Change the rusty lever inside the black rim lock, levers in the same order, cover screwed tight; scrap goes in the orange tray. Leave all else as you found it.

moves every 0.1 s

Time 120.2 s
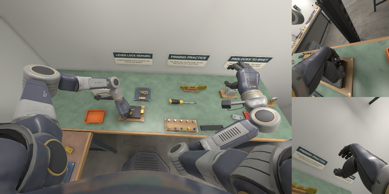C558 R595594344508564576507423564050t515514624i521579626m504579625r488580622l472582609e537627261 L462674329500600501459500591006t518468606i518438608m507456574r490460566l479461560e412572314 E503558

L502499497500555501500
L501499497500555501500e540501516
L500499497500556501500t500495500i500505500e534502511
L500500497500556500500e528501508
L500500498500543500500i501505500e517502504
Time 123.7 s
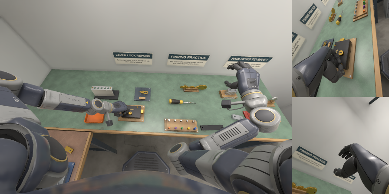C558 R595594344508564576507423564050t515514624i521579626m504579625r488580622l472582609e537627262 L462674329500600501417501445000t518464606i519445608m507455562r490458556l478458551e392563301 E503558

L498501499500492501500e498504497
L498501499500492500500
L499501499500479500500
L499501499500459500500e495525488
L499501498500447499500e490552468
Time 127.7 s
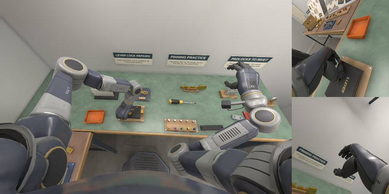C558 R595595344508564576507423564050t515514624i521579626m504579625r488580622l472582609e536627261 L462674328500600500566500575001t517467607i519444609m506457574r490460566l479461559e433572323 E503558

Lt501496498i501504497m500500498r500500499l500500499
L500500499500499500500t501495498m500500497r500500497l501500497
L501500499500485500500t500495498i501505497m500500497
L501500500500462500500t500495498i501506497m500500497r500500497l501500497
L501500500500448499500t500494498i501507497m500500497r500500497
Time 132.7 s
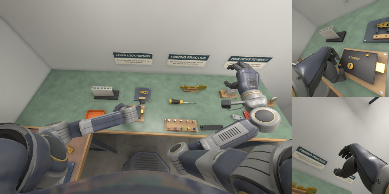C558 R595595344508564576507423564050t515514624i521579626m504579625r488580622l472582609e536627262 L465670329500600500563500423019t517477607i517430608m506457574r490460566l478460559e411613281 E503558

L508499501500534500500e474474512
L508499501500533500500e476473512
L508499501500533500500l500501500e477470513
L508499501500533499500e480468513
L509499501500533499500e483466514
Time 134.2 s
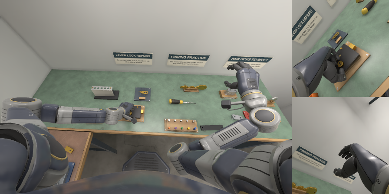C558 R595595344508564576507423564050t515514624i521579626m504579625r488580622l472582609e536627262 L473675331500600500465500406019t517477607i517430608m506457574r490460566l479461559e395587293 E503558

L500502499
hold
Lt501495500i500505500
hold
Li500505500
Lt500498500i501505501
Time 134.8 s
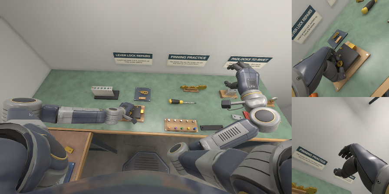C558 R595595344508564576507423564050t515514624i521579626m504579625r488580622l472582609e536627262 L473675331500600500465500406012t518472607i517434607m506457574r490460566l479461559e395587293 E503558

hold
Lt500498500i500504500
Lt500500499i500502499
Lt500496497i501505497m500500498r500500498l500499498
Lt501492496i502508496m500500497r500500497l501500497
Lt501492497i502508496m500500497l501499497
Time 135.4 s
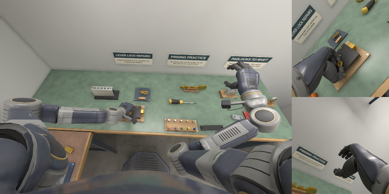C558 R595595344508564576507423564050t515514624i521579626m504579625r488580622l472582609e536627261 L473675331500600500465500406008t518470606i518438607m506456572r490460564l479461557e395587293 E503558

Lt501491497i502510496m500500497r500500497l501499497
L501500499i501511496m500500497r500500497
Lm500500497r500500497l500500498
Lm500500497r500500497l500500498
hold
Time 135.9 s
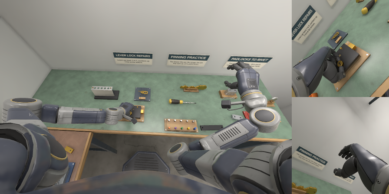C558 R595595344508564576507423564050t515514624i521579626m504579625r488580622l472582609e536627262 L473675331500600501465500406008t518470607i518438608m506456567r491460559l479460553e395587293 E503558

Li502510495m500500497r499499497l500499498
Lt501492496m500500497
L500500499i502509496l500499498
L500499499t501493497m500499498r500499499
L500497499l500499499
L501495499
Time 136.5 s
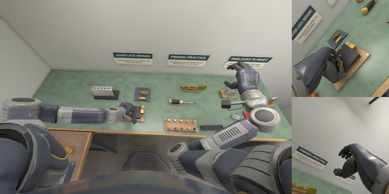C558 R595595344508564576507423564050t515514624i521579626m504579625r488580622l472582609e536626261 L473674331500600500465500406008t518470607i518438608m506455563r490458556l478458551e395587293 E503558

L501493499r500498499
L501493499t500494497
L500493499i501508496
L500494499
L500494499t500495497e499494504
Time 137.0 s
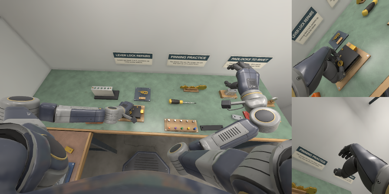C558 R595595344508564576507423564050t515514624i521579626m504579625r488580622l472582609e536626261 L473672331499600500465500406008t518470607i518438609m506455563r490457556l478458551e394585293 E503558

L500495499
L500494499t500496498
L500489499i501508495
L500486498
L500489498t500495498i501507496
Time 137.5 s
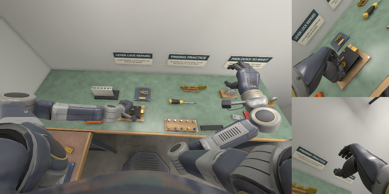C558 R595594344508564576507423564050t515514624i521579626m504579625r488580622l472582609e537626262 L473667331500600500465500406001t518466605i519445605m506455563r490457556l478458551e393582295 E503558

L500494499t500500501i499495503m500501511r500503510l501503509
hold
hold
hold
L500499498r500500501
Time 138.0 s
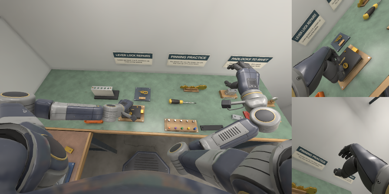C558 R595594344508564576507423564050t515514624i521579626m504579625r488580622l472582609e536626262 L473666331500600500465500406004t518467606i518439608m506457574r490460566l479461560e393581295 E503558

L500499498
L500500499t500502501i500499500
L500503499
L501505499t500501500
L501508500500501500500
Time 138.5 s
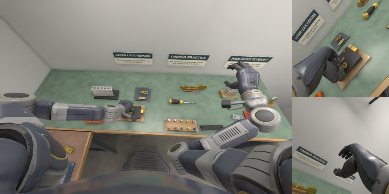C558 R595594344508564576507423564050t515514624i521579626m504579625r488580622l472582609e536626262 L473668331500600500465500406006t518468607i518438608m506456574r490460566l479461560e393582295 E503558

L502507501500506500500
L504503503500514500500e503484512
L506500506500523500500e506471521
L510499509500533500500e514459531
L513499511500541500500e526451539
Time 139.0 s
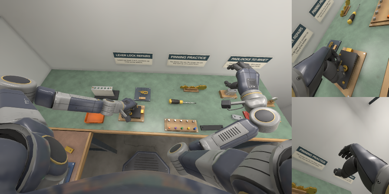C558 R595595344508564576507423564050t515514624i521579626m504579625r488580622l472582609e537627262 L477670334499600500429500429006t518468606i518438608m506456574r490460566l479461560e397571303 E503558

L514498513500545499500
L515497512500546499500
L515496511500545500500
L513497509499541500500e541490521
L510498507499534500500e526503512
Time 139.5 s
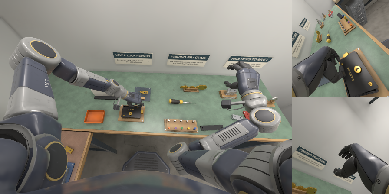C558 R595595344508564576507423564050t515514624i521579626m504579625r488580622l472582609e536626261 L483668341500600501400500503006t518468606i518438608m506456574r490460566l479461560e419554320 E503558

L506499504499524500500e514511505
L503499502499514500500e506510502
L501499500500506500500
hold
hold
hold
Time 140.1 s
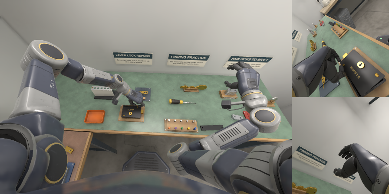C558 R595595344508564576507423564050t515514624i521579626m504579625r488580622l472582609e536627261 L485668342500600500402500522006t518468606i518438608m506456574r490460566l479461560e423557322 E503558

hold
L500500499
L501500498
L501500497
hold
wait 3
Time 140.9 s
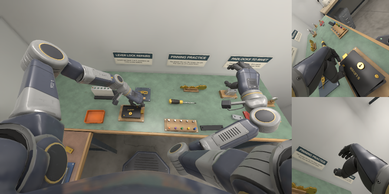C558 R595595344508564576507423564050t515514624i521579626m504579625r488580622l472582609e536627261 L485668342500600500402500521006t518468606i518438608m506456574r490460566l479461560e423557322 E503558

L500501499
L500503499e496508498
L499505499e495513498
L499507499
L500509500500500499500
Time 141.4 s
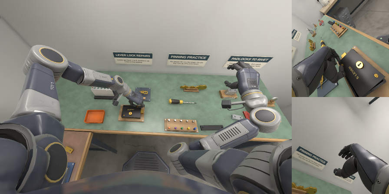C558 R595594344508564576507423564050t515514624i521579626m504579625r488580622l472582609e536627261 L485671342500600500402500521006t518468606i518438608m506456574r490460566l479461560e421560321 E503558

L500508500e500513499
L500507499e497511497
L500504499e496510497
Le497507498
L500500499
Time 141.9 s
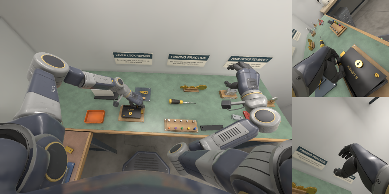C558 R595595344508564576507423564050t515514624i521579626m504579625r488580622l472582609e536627261 L485674342501600500402501522006t518468606i518438608m506456574r490460566l479461560e420566320 E503558

hold
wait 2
Lt500495500i501505500
hold
Li501505500
Li500505500
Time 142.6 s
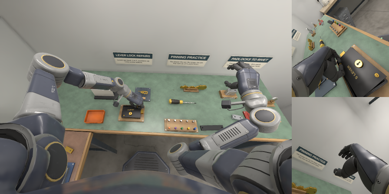C558 R595595344508564576507423564050t515514624i521579626m504579625r488580622l472582609e536627261 L485674342501600500402501522000t518464607i519443608m506456574r490460566l479461560e420566320 E503558

Lt500504500i500505500
Lt500500499i500503498r500500499
Lt500495497i501505496m500500497r500500497l500500498
Lt501492495i502507494
L500499499500513500500t500495497i501506496m500500497r500500497l501500497e504509500
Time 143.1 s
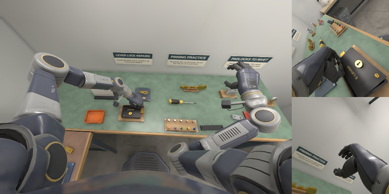C558 R595595344508564576507423564050t515514624i521579626m504579625r488580622l472582609e536627261 L485674342500600500402500522000t518464605i519445608m507456571r490460564l479461558e420566320 E503558

L501498499500535500500t500493497i501508496m500500497r500500497e514523501
L501499499500549500500m500500497r500500497l501499497e530526504
L500499499500554500500t501492497i502509495m500500497r500500497
L501499499501555500500t501492496m500500497r500500497l500500498e551515507
L501499498501555501500m500500497r500499497l500500498
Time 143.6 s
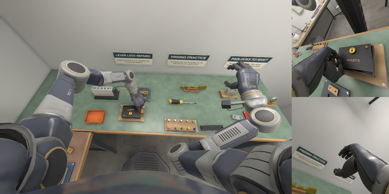C558 R595595344508564576507423564050t515514624i521579626m504579625r488580622l472582609e536627261 L485674342501600500452500588000t518463606i520446608m507456567r490460559l479460554e436576322 E503558

L501499498500555501500m500500497l500500498
L500499497500555500500e547508499
L500499497500555500500m500499498r499499499l500499499
L500499497500555500500e528499497
L500499498500531500500
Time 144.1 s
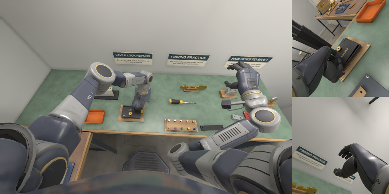C558 R595595344508564576507423564050t515514624i521579626m504579625r488580622l472582609e536627261 L485674341501600500550500587000t518463606i520446608m507455563r490459557l479459552e457577322 E503558

L501499498500486500500r500499499l500499499
L501499498500455500500
L501499499500445500500
L501500499500444500500
L500500500500444500500
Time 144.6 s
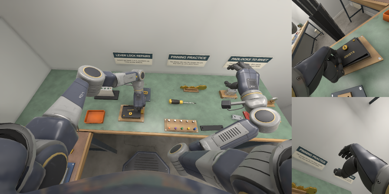C558 R595595344508564576507423564050t515514624i521579626m504579625r488580622l472582609e537627261 L485674342500600500484500599000t517463606i520446608m507455563r490458556l478458551e444580322 E503558

L500499500500444499500
L500499500500444499500
L499500500500445500500
L499500500500445500500
L499499500500446500500
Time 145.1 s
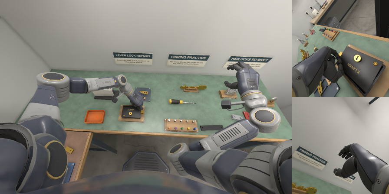C558 R595595344508564576507423564050t515514624i521579626m504579625r488580622l472582609e537627261 L485674342500600500406500535000t517463605i520446608m507455563r490458556l478458551e414580313 E503558

L499499500500448500500t503492496r500499500
L499499501500454499500
L499499501500466499500
L500499501500476500500
L500500500500481500500
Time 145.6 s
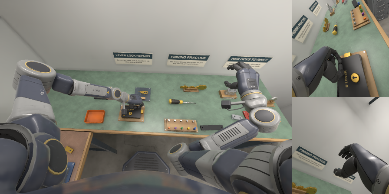C558 R595595344508564576507423564050t515514624i521579626m504579625r488580622l472582609e536627261 L485674342500600499407500463000t518463605i520446608m507455563r490457556l478458551e411566316 E503558

L500499501501482500500e524480515
Re499500504 L499499501501481500500e515490508
L499499501501476500500e508498504
L499499501500466500500e506507502
L498500501500457500500e498524496
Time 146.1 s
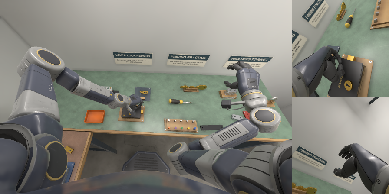C558 R595594344508564576507423564050t515514624i521579626m504579625r488580622l472582609e536626262 L485674342501600500433501426000t518463605i520446608m507455563r490457556l478458551e418561320 E503558

L498500500500450500500e486549484
L497500499500446500500e490565477
L497500499499444500500
L497500498499444501500e527548490
L498500498500444501500
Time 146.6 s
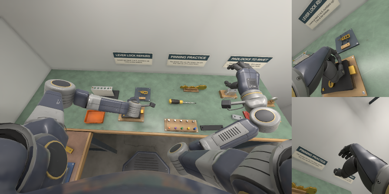C558 R595595344508564576507423564050t515514624i521579626m504579625r488580622l472582609e536627261 L485674342501600499526499403000t518463605i520446608m507455563r490457556l478458551e420589312 E503558

L498500498501444501500t502494497i500507495e540534493
L499500497501444501500t501498499i500503498
L499500496500447501500t499501500i500499500e539520495
L499500496500465500500t499502500i501498500e525509498
Lt499504501i501497500
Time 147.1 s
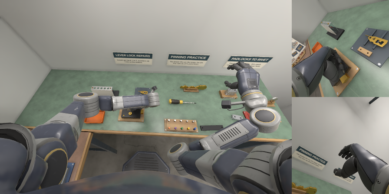C558 R595595344508564576507423564050t515514624i521579626m504579625r488580622l472582609e536627261 L484674341500600499593500463000t519464605i520444608m507455563r490457556l478458551e438602308 E503558

L500499499501498500500t499505501i500497499
Li499493499m500501505r500500503l500500502
Lt499501500i498495500m500500506r500501504l500501503
L500500501500506500500i498497500m500500506r500504505l501502506
L499500501500526500500m500500506r500502505l500501504
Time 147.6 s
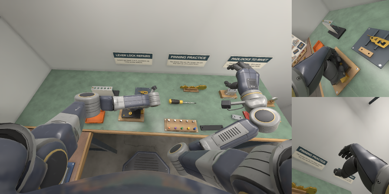C558 R595595344508564576507423564050t515514624i521579626m504579625r488580622l472582609e536627261 L484674341500600500592500462007t518468606i519437608m507456569r490459560l478460555e439602309 E503558

L499499501501546499500r500500504l500500503e467485505
L498499500501554499500m500501503r500499503l500500502
L498499500501555500500r500500502e460469507
L499499500500556500500m500500501r500500502
L500499500500556500500l500501501e467458507
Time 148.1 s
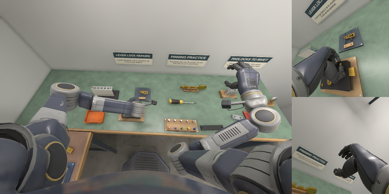C558 R595594344508564576507423564050t515514624i521579626m504579625r488580622l472582609e537627262 L484674342500600500521500402006t518468606i518437608m507457574r490459565l478460558e419589312 E503558

L501500499500555500500r500500501e470460503
L501499500500555500500
L501499501500556499500l501500501
L501499501500556499500
L502498502500555499500
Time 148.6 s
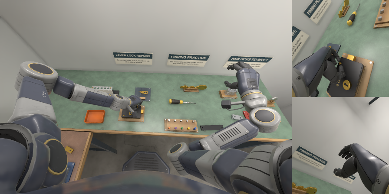C558 R595595344508564576507423564050t515514624i521579626m504579625r488580622l472582609e537627261 L484675342500600500425500434006t518468606i518437608m507456574r490459566l479461560e411567315 E503558

L503498502500555499500e521479514
L504498501500556499500
L503498499500556499500e517514506
L504498499500556499500e514530501
L500500499500555501500e522536501
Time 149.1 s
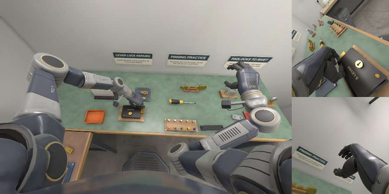C558 R595595344508564576507423564050t515514624i521579626m504579625r488580622l472582609e536627261 L486674342501600501406501533006t518468606i518437608m507456574r490459566l479461560e420568320 E503558

L499500498500555501500
L500500497500555501500
L503499497500556500500e556513507
L503499497500556500500
L501499496500556501500
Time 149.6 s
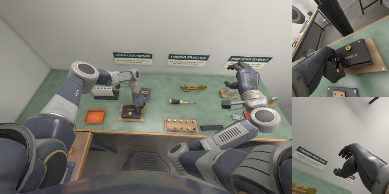C558 R595595344508564576507423564050t515514624i521579626m504579625r488580622l472582609e536627261 L485674342501600501481500598006t518468606i518437608m507456574r490459566l479461560e444577323 E503558

L501499497500556501500t500495500i500505500e543506496
L501499497500556500500
L500499497500550500500i500505500e521499498
L500499498500530501500t500503500i501505500
Li501505500
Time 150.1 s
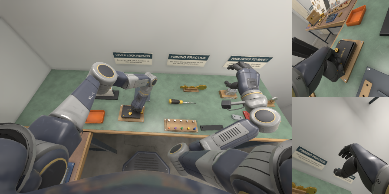C558 R595595344508564576507423564050t515514624i521579626m504579625r488580622l472582609e536627261 L485674341500600500564500576000t518464606i519443608m507456574r490459566l479461560e459577322 E503558

L499500499500501500500i501505500
Lt500499499i500502498l500500499
Lt501494498i501504497m500500498r500500497l500500498
L501500500501494500500t501491496i501507495m500500497l500500497
L501500500501474500500m500500497r500500497
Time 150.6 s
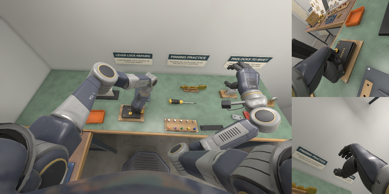C558 R595595344508564576507423564050t515514624i521579626m504579625r488580622l472582609e537627261 L485674341500600500563500578000t518464605i519445608m507456572r490459564l479461558e459577322 E503558

L501500500500454499500t501492497i502510495m500500497r500500497l501499497
L500500500500445499500m500500497r500500497
L499500501500443500500m500500497r500500497l501499498
L498501501500443500500m500500497r500500497l500500498
L498501501500443500500t503492496m500500497l500500498
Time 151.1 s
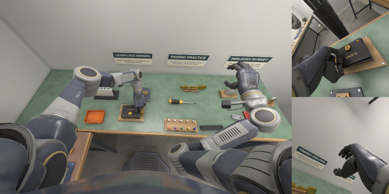C558 R595595344508564576507423564050t515514624i521579626m504579625r488580622l472582609e536627261 L485674342500600500473500596000t516464606i523446608m507456567r490460560l479460554e440581321 E503558

L498501500500443499500m500500497r500499497l500500498
L498501500500442499500
L498500500500442499500i497509494m500499498l500499498
L498500501500444499500t504492497m500499498r499499499
L499500502500446499500
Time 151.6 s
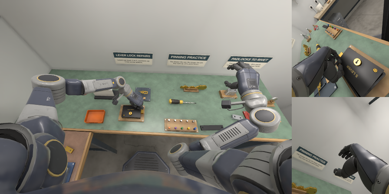C558 R595594344508564576507423564050t515514624i521579626m504579625r488580622l472582609e537627261 L485674341500600500403500525000t516464605i519446608m507455563r490458557l479459551e411580312 E503558

L499499505500449500500
L498499505500461499500t499495498i501507496r500499499
L498499504501476499500t499497499i501505498r500499500
L498499504501483500500t499496499i501506498m500500501l500500501
L498500503500485500500t499495498i500507497
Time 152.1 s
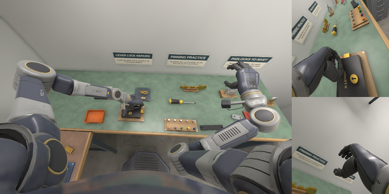C558 R595595344508564576507423564050t515514624i521579626m504579625r488580622l472582609e536627262 L485674342500600500406500465000t519460604i520450607m507455563r490457556l478459551e411567316 E503558

L497500503500486500500t500494497i501507496
L497499503500486500500t500493497i501508495e517486510
Re499499504 L497499504501486500500m500500499l500500499e508494504
L496500504501486500500r500500499e502500501
L496500504500481500500t500492496e505502502
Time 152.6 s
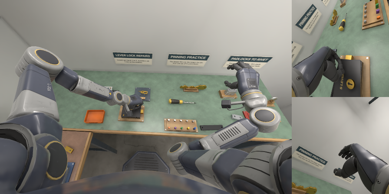C558 R595595344508564576507423564050t515514624i521579626m504579625r488580622l472582609e536626262 L485674342501600500418501443000t519460605i519450607m507455563r490457556l478459551e417560320 E503558

L496500504500468500500e506506502
L495500503501456500500e497522496
L495500502501449501500e484550483
L494501501499445501500e487565476
L493501499498443500500e508559482
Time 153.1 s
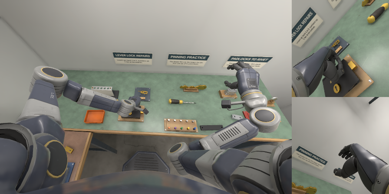C558 R595595344508564576507423564050t515514624i521579626m504579625r488580622l472582609e536626262 L485674342501600501483501401000t519460605i519450607m507455563r490457556l478459551e415579315 E503558

L493501499499442501500e525548489
L494501498500442501500e534541492
L494501497500443501500e537534492
L494501497499443500500t500495498i501504497m500500502r500500502l501500501e539527493
L494501495499445500500t499502501i499495500m500500504r500501504l501501503e537520494
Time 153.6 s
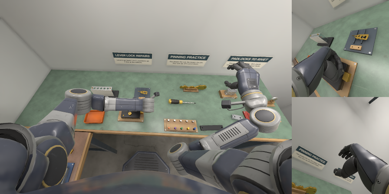C558 R595595344508564576507423564050t515514624i521579626m504579625r488580622l472582609e535627261 L485674342501600500577499437000t518460605i519450607m507455563r490457556l478459551e432599310 E503558

L494501493500464501500t499508503i498489501m499501509r500502508l501502507
L495501493499486501500t499508502i498488501m499501506r500501505l500501504
Li498488502m500500503
Li498490503m500500502r500500502l500500502
Li500498501m500500502
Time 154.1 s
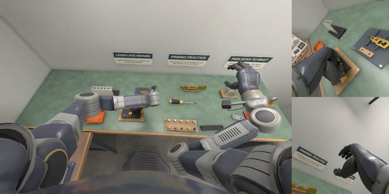C558 R595594344508564576507423564050t515514624i521579626m504579625r488580622l472582609e537627261 L484674341500600499593500464007t517468607i518436608m506456571r490459563l478460557e439602309 E503558

Li500502500m500500502r500500502
L501500501m500500502r500500502l501500501
L501500502m500500502r500501501
Ll500500501
hold
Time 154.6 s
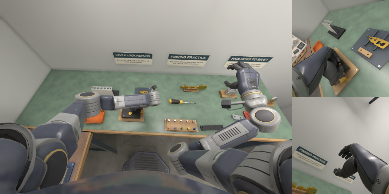C558 R595595344508564576507423564050t515514624i521579626m504579625r488580622l472582609e536627261 L484674342500600499593500464006t517468607i518437608m506457574r490460566l479461559e439602309 E503558

hold
hold
L500497500t500505500i500496499
L500494500t499509501i499492500
L500490499i499493500
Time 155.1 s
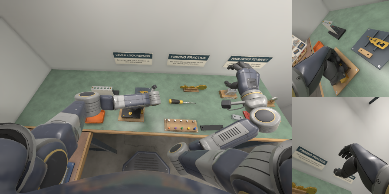C558 R595595344508564576507423564050t515514624i521579626m504579625r488580622l472582609e536627261 L485673342500600499593500464012t517472607i517433608m506456574r490460566l478461559e439602309 E503558

L499488498501501500500t500504500
L498491497501506500500
L496495495500513500500
L494498493500521500500e479493500
L492498492500527500500e473489501
